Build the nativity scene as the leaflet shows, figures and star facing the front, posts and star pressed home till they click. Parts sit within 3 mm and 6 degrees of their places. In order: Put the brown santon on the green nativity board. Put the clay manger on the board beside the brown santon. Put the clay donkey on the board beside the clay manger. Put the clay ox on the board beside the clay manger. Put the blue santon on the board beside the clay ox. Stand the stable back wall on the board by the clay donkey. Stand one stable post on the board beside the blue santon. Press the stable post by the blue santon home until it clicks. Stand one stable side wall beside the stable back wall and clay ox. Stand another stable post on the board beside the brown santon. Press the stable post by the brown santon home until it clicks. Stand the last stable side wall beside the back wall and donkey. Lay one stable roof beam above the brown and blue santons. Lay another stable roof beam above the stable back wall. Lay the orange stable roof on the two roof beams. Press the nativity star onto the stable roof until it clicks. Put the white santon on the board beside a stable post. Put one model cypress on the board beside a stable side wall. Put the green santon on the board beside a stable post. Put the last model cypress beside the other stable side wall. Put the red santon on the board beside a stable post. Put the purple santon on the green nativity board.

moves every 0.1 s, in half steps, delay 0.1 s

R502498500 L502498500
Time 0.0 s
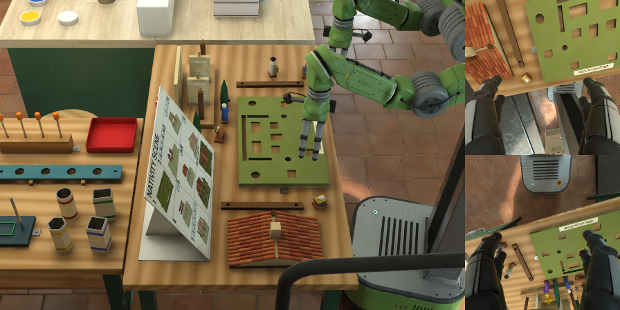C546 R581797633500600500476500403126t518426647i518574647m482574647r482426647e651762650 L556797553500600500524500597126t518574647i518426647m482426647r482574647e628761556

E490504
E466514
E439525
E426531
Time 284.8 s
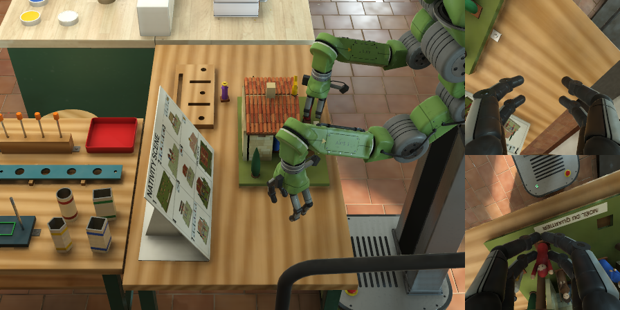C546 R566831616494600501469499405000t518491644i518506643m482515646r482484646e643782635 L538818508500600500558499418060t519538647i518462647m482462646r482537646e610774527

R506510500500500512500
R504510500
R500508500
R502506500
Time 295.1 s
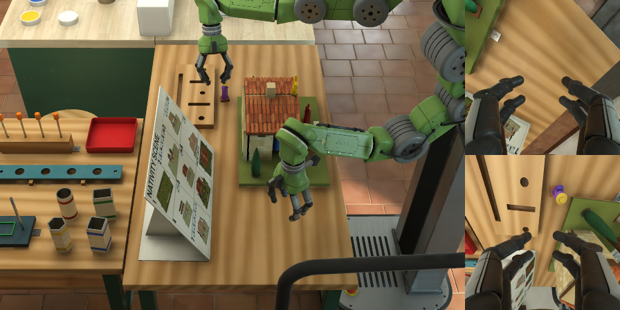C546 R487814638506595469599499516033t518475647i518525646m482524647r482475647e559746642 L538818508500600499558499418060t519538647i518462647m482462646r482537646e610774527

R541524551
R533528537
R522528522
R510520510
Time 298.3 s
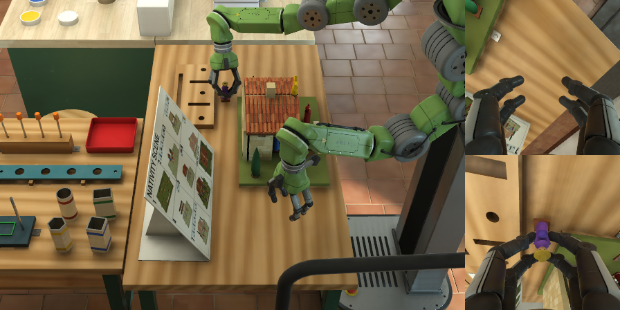C546 R495837647506595470598500520015t518484646i518515645m482508643r482492643e563756647 L538818508500600499558499418060t519538647i518462647m482462646r482537646e610773527

R504484500
R502456500
R500426494
R500404486
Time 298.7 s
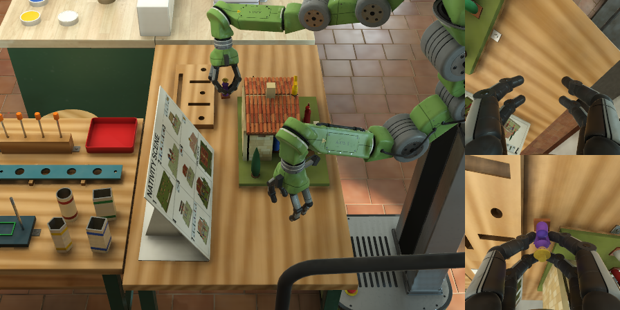C546 R495832648506595470598500519015t518484646i518515645m482508643r482492643e564756647 L538818509500600499558499418060t519538647i518462647m482462646r482537646e610773527

R497398470500498500500
R491402448
R491416426
R498428412
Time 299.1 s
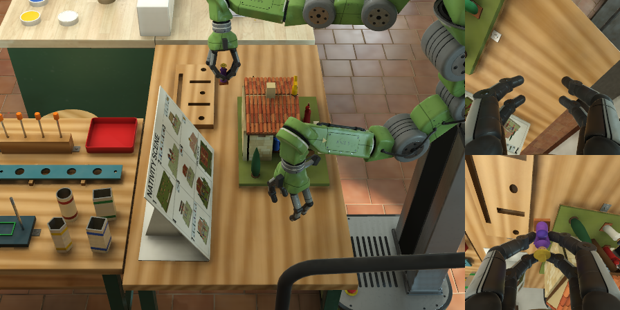C546 R493811640505595470598501520015t518484646i518515645m482508643r482492643e566751643 L538817509500600499558499418060t519538647i518462647m482462646r482537646e610773527

R508434406
R520436408
R528434411e519480462 Le498502500
R536434413
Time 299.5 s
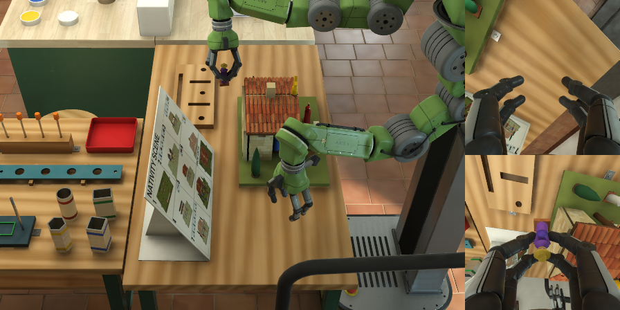C546 R495798620506595470598500520015t518484646i518515645m482508643r482492643e568748635 L538818508500600499558499418060t519538647i518462647m482462646r482537646e610773527

R540436413
R544440413
R548448415500506498500
R554462417498516498500
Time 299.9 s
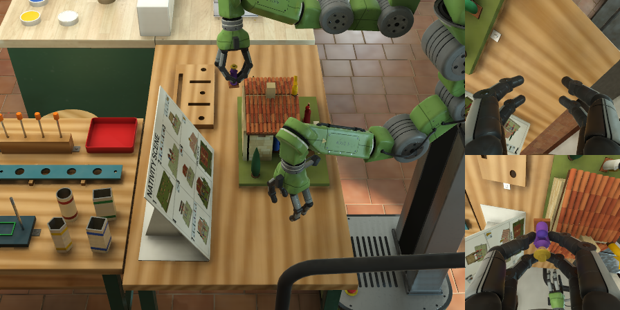C546 R503785602505595470598501520015t518484646i518515645m482508643r482492643e573745627 L538818508500600499558499418060t519538647i518462647m482462646r482537646e610774527

R560478419498524498500
R565492425498532498500
R569504429500538500500
R571512433498540500500
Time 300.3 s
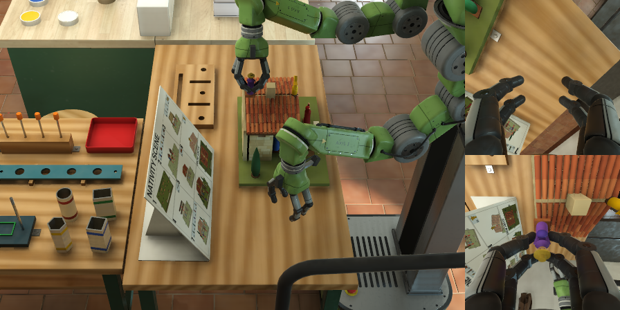C546 R515781585499595470600500499015t518484646i518515645m482508643r482492643e583749621 L538818508500600500558499418060t519538647i518462647m482462646r482537646e610774527

R571516435498540498500
R571516435498538498500
R571516435500538498500
R571518435498540498500
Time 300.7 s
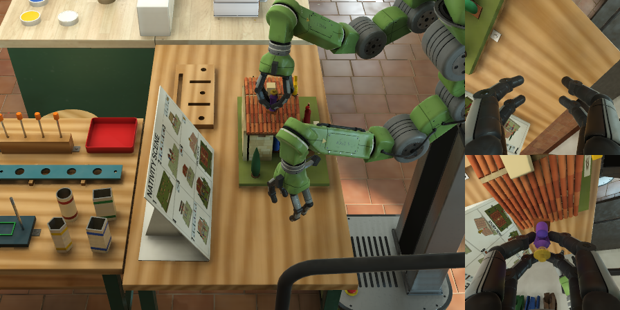C546 R530784571490595471596501471015t518484646i518515645m482508643r482492643e596760618 L538818508500600500558499418060t519538647i518462647m482462646r482537646e610774527

R575520441498540500500
R579524450498540500500
R585532470498534498500
R588544494500522498500
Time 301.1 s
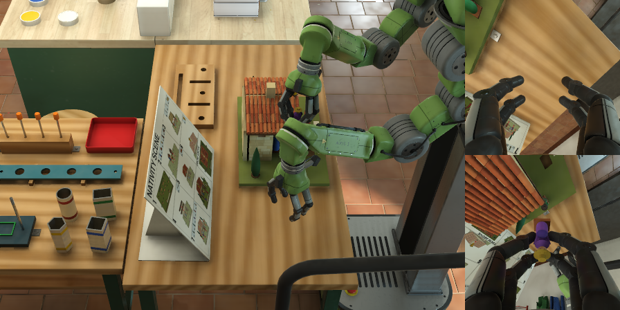C546 R545789559482595474583501444015t518484646i518515645m482508643r482492643e607768616 L538818508500600500558499418060t519538647i518462647m482462646r482537646e610774527

R588554518500512498500e567532553
R583558540e573524569
R571562551498510500500e571526573 Le500500500
R553562553500528500500
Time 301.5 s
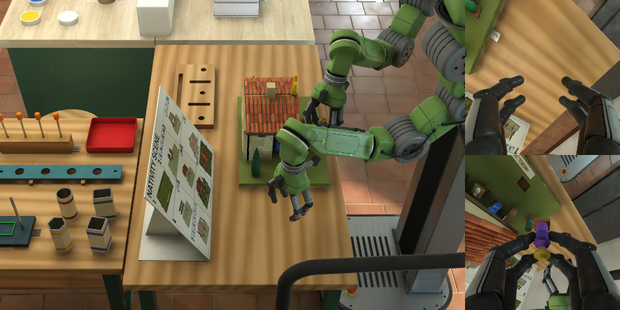C546 R563801563480595476578500437015t518484646i518515645m482508643r482492643e621775626 L538818508500600500558499418060t519538647i518462647m482462646r482537646e610774527

R533560549500546498500
R511556542500560500500
R493550538500568500500
R479540536500568500500
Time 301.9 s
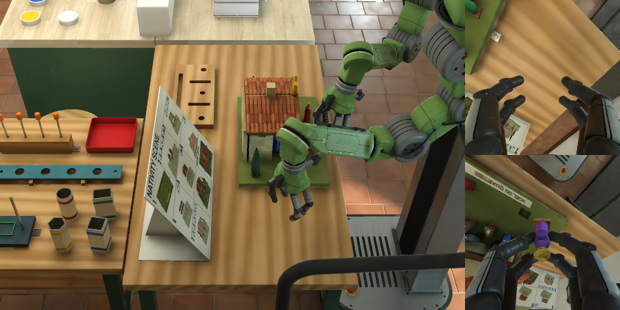C546 R567815574472595486545500410015t518484646i518515645m482508643r482492643e632780639 L538818508500600500558499418060t519538647i518462647m482462646r482537646e610774527

R475532532500564500500
R475522528500554500500
R474518523500540500500
R472522521500522500500
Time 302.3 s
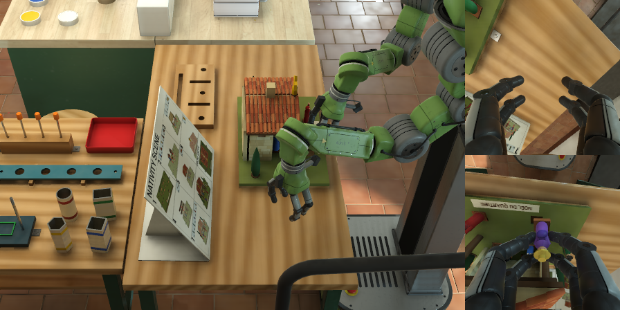C546 R562820580469595497509499400015t518484646i518515645m482508643r482492643e631782638 L538818508500600500558499418060t519538647i518462647m482462646r482537646e610774527

R476530516
R486540508500502502500
R496538504
R502520502
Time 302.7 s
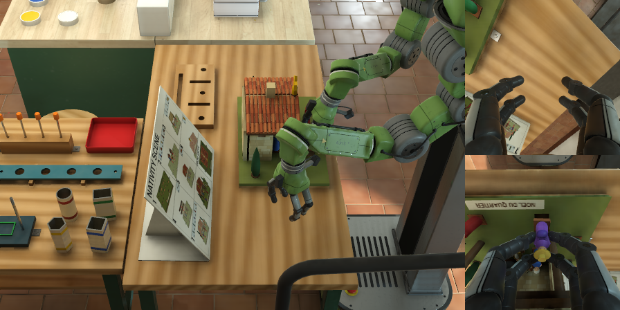C546 R558828583469595499502500400015t518484646i518515645m482508643r482492643e631784636 L538818508500600500558499418060t519538647i518462647m482462646r482537646e610774527

hold
hold
hold
R500498500
R496500498
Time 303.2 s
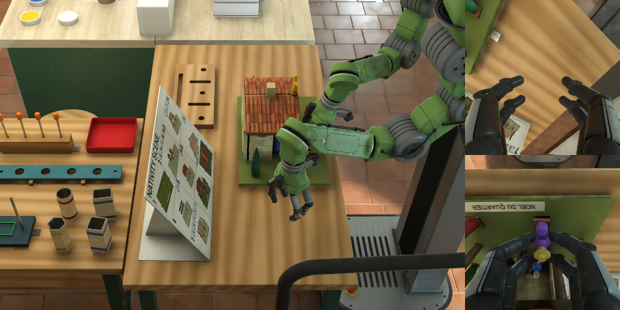C546 R558829583468595499503500400015t518484646i518515645m482508643r482492643e631784637 L538818508500600500558499418060t519538647i518462647m482462646r482537646e610774527

hold
hold
R504500502
hold
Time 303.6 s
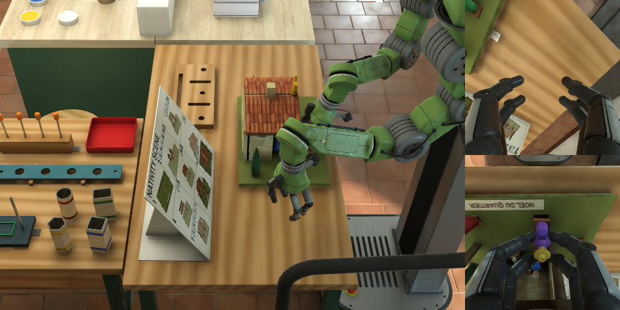C546 R557829583468595499503500400015t518484646i518515645m482508643r482492643e631784636 L538818508500600500558499418060t519538647i518462647m482462646r482537646e610774527

hold
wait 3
R500500502
hold
hold
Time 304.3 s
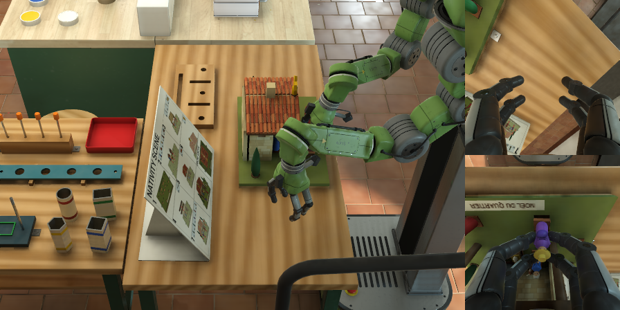C546 R557829583468595499503500400015t518484646i518515645m482508643r482492643e631784637 L538818508500600500558499418060t519538647i518462647m482462646r482537646e610774527

hold
R502502500500498500500
R502504500
R502508500500498500500
R502510500
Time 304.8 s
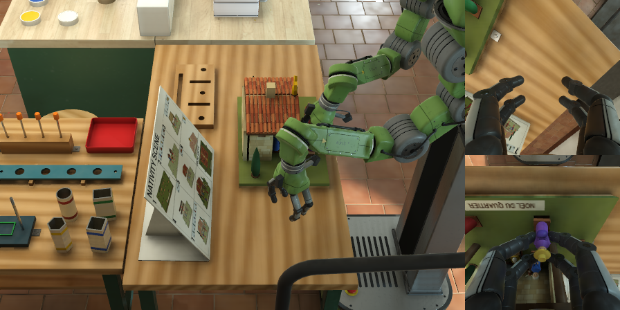C546 R557830583468595498504500400015t518484646i518515645m482508643r482492643e631784637 L538818508500600500558499418060t519538647i518462647m482462646r482537646e610774527

R502512502
R502512502
R502512500
R502510500
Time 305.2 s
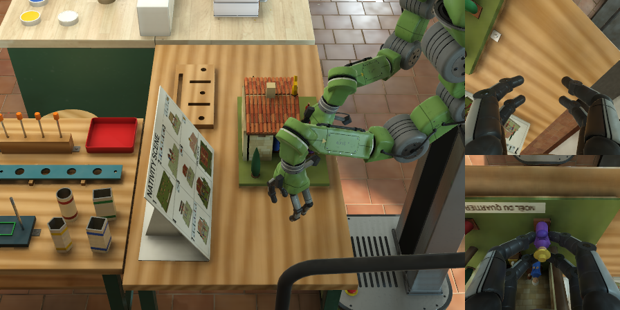C546 R557833583468595498504500400015t518484646i518515645m482508643r482492643e631785637 L538818508500600500558499418060t519538647i518462647m482462646r482537646e610774527

R502506500
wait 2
Rt500503499i500496499
R502500502t501500500i500500501
Rt500499500i500501500m500501500r500499500
Rt500498500i500502500m500502500r500498500
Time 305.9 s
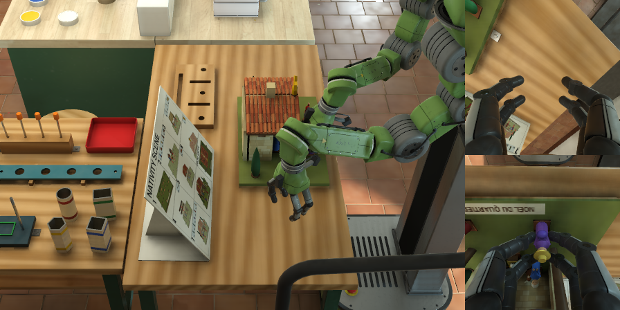C546 R557834583468595498504500400016t518484646i518516646m482508643r482492643e631785637 L538818508500600500558499418060t519538647i518462647m482462646r482537646e610774527

R502500500t500498500i500502499m500503500r500497500
Rt500497500i500503500m500504500r500496500
Rt500493501i500507501m500512502r500488502
R504494500t500498500i500503500m500509502r500491502
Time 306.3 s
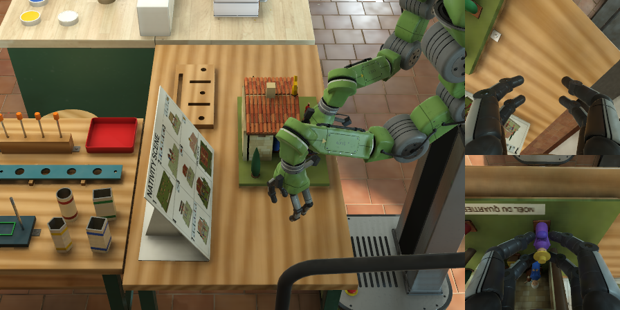C546 R557834583468595498504500400022t518481646i518519645m482511643r482489644e632785637 L538818508500600500558499418060t519538647i518462647m482462646r482537646e610774527

R510474496t500494500i500507500m500513502r500487502
R520450492500500498500t500490500i500511500m500515501r500485501
R530428483502500486500t500484500i500516501m500519501r500481501
R539412473503500472500t500482501i500519501m500520501r500480501
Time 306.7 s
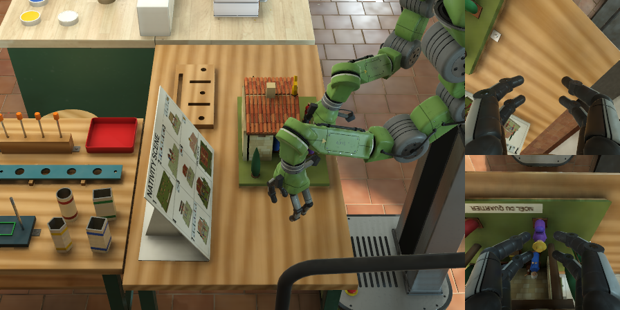C546 R560827581470595499504500400041t518471646i518528646m482527646r482473646e631784637 L538818508500600500558499418060t519538647i518462647m482462646r482537646e610774527

R533400465503500464500t500484500i500517500m500518500r500482500
R521396462503500462500m500512500r500488500
R497400462503500468500i500506500
R475410465500500478500t500498500
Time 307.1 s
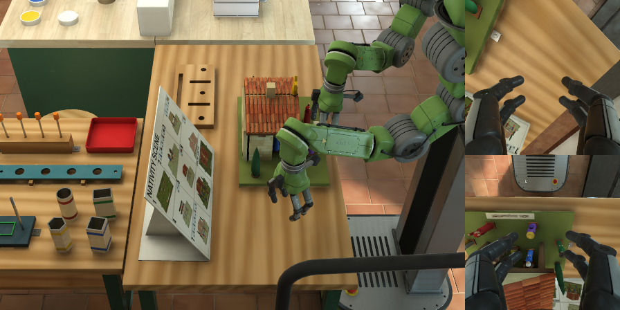C546 R566806574493600500504500400077t518453646i518546646m482546646r482454646e621775627 L538818508500600499558499418060t519538647i518462647m482462646r482537646e610774527

R445426469e445404453 Le500502500
R418440476
R400454492500500500500
R394466510
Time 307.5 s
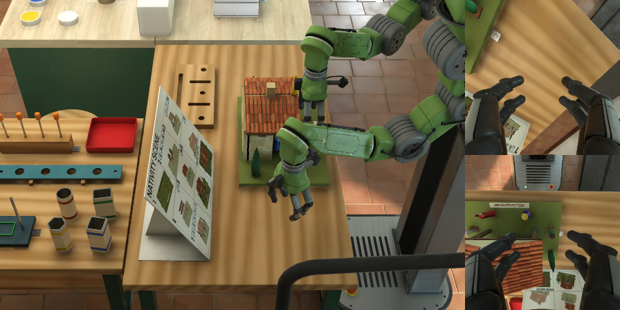C546 R552792568501600500504500400080t518452647i518548647m482548646r482453646e609756616 L538818508500600499558499418060t519538647i518462647m482462646r482537646e610774527

R392470524
R393474534
R399474548
R407474562
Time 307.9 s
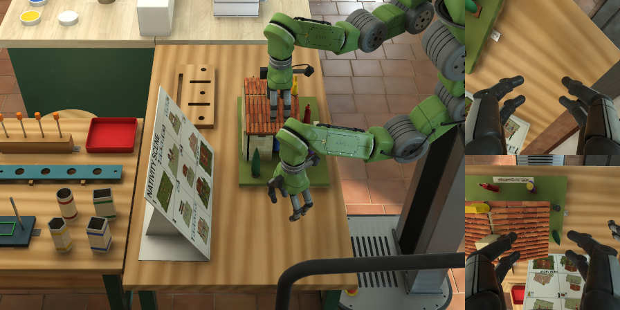C546 R529786574502600501504500400080t518452647i518548647m482548646r482453646e593749611 L538818508500600500558499418060t519538647i518462647m482462646r482537646e610774527

R424480581
R442488595
R462502607
R478514614
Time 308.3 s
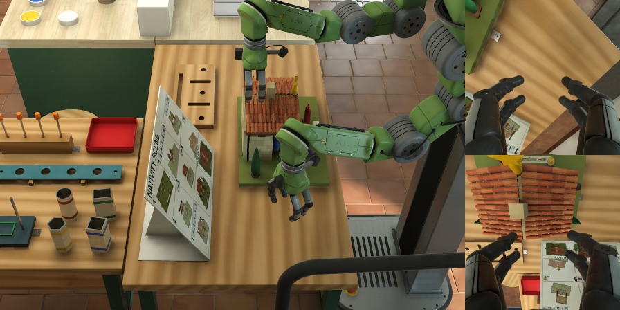C546 R514783591501600500504500400080t518452647i518548647m482548646r482453646e583744614 L538818508500600500558500418060t519538647i518462647m482462646r482537646e610774527

R492522614
R498526614
R500526612
R500528612
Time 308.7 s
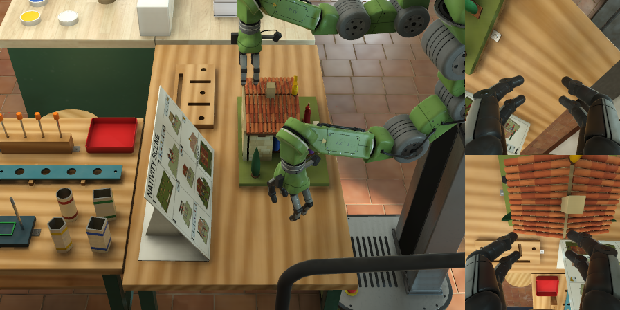C546 R512787615500600500504500400080t518452647i518548647m482548646r482453646e585747624 L538818508500600500558500418060t519538647i518462647m482462646r482537646e610774527

R502528612
R506528612
R514528610
R526534607
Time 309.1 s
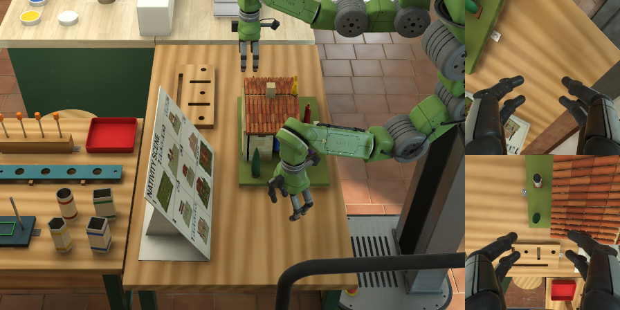C546 R513794642500600500504500400080t518452647i518548647m482548646r482453646e587752634 L538818508500600500558499418060t519538647i518462647m482462646r482537646e610774527

R540536599
R548534589
R551532573
R549528557
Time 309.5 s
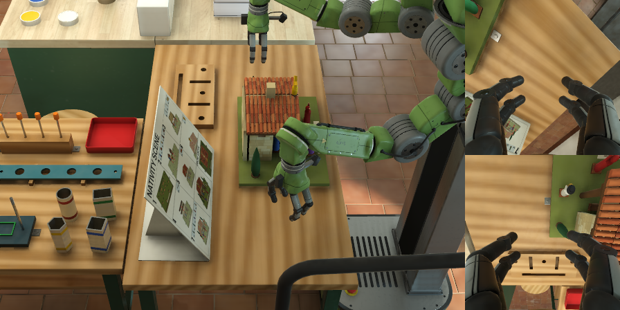C546 R521801659500600500504500400080t518452647i518548647m482548646r482453646e592756638 L538818509500600500558499418060t519538647i518462647m482462646r482537646e610774527

R541522541
R529514529
R516506514
R506502504
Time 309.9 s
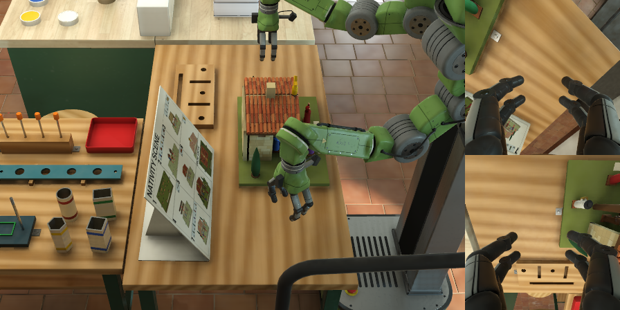C546 R529806667500600500504500400080t518452647i518548647m482548646r482453646e599759640 L538818508500600499558499418060t519538647i518462647m482462646r482537646e610774527

hold
hold
R502498500
hold
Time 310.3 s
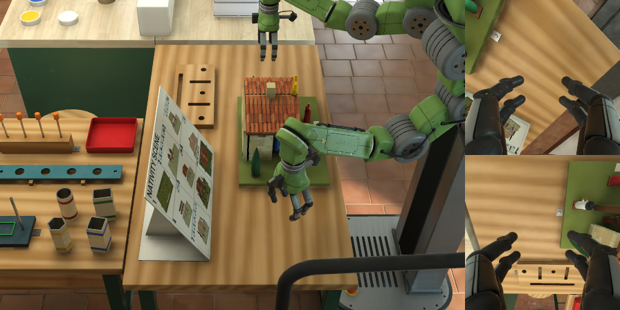C546 R529806668500600500504500400080t518452647i518548647m482548646r482453646e599759640 L538818508500600499558499418060t519538647i518462647m482462646r482537646e610774527

hold
hold
hold
hold
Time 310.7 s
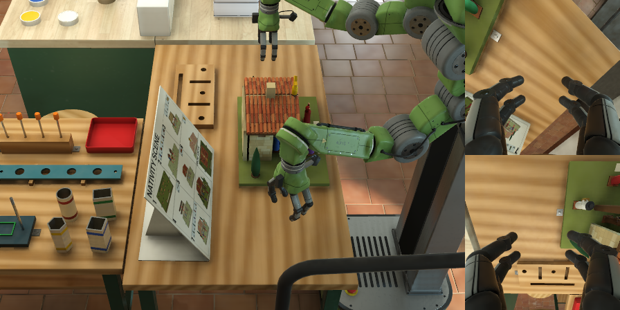C546 R529806668500600500504500400080t518452647i518548647m482548646r482453646e599759640 L538818508500600499558499418060t519538647i518462647m482462646r482537646e610774527

hold
hold
hold
hold
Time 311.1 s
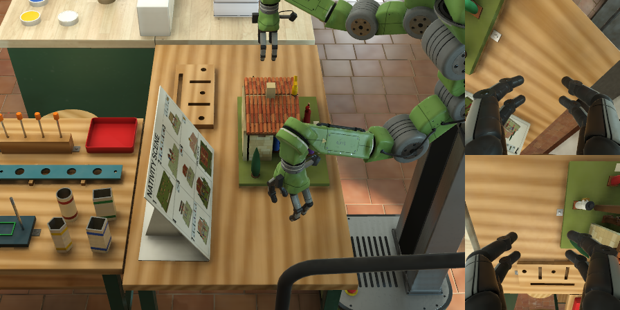C546 R529806668500600500504500400080t518452647i518548647m482548646r482453646e599759640 L538818508500600499558499418060t519538647i518462647m482462646r482537646e610774527

done
